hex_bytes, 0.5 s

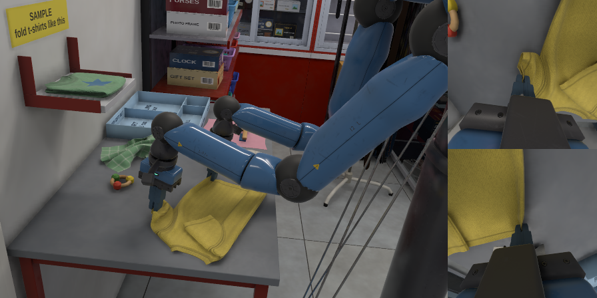R 5 596 1051, -13 99 6, -90 -14 40, 3. L -136 580 856, -14 99 6, 90 15 -40, 4. Base. Camera 1443, 3 43 90, 100 -7 0

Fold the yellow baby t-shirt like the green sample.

7FF79678A67D7FE801FFF8039106CF9607F1803EEE800800800
